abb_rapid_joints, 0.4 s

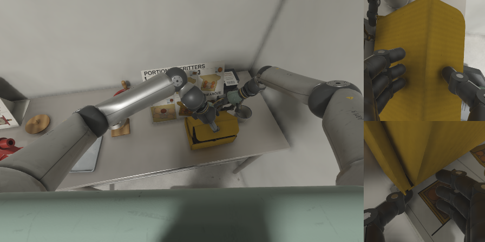R joints 68 31 -104 45 -45 35 25, 633 -227 885, 4 56 -83, 5 83 56, 29, tips 0 -24 145, 23 23 146, 0 23 146, -23 23 146. L joints 52 9 -67 89 -70 -31 158, 474 -157 1004, 8 -49 -87, -98 -18 1, 47, tips 0 32 144, 23 -33 146, 0 -32 146, -23 -32 146. Torso joints 905. Base. Camera 124 -3 1615, 51 -1 -86, -2 -100 0
T_ROB_R: MoveAbsJ [68.3,31.2,-103.7,44.9,-44.9,35.1,25.4], vmax, fine, tool0;
T_ROB_R: g_MoveTo 29.2;
T_ROB_R: Set_thumb [0.0,-24.3,144.7];
T_ROB_R: Set_index [23.0,23.2,146.4];
T_ROB_R: Set_middle [0.0,22.6,146.2];
T_ROB_R: Set_ring [-23.0,23.1,146.3];
T_ROB_L: MoveAbsJ [52.4,8.8,-67.0,89.2,-70.3,-30.6,158.4], vmax, fine, tool0;
T_ROB_L: g_MoveTo 46.7;
T_ROB_L: Set_thumb [0.0,32.2,144.5];
T_ROB_L: Set_index [23.0,-32.6,146.0];
T_ROB_L: Set_middle [0.0,-32.2,146.1];
T_ROB_L: Set_ring [-23.0,-32.4,146.3];
Set_torso [904.9];
Set_base [0.0,0.0,0.0];

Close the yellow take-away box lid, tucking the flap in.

T_ROB_R: MoveAbsJ [67.6,31.5,-103.2,45.5,-44.4,34.4,25.4], vmax, fine, tool0;
T_ROB_R: Set_thumb [0.0,-24.4,144.4];
T_ROB_R: Set_index [23.0,22.5,146.3];
T_ROB_R: Set_middle [0.0,22.6,146.1];
T_ROB_R: Set_ring [-23.0,23.0,146.3];
T_ROB_L: MoveAbsJ [50.1,11.2,-74.1,97.4,-58.7,-46.4,150.9], vmax, fine, tool0;
T_ROB_L: g_MoveTo 39.9;
T_ROB_L: Set_thumb [0.0,28.2,143.5];
T_ROB_L: Set_index [23.0,-29.6,146.0];
T_ROB_L: Set_middle [0.0,-29.2,146.1];
T_ROB_L: Set_ring [-23.0,-28.4,146.3];
Set_base [0.1,0.0,0.0];
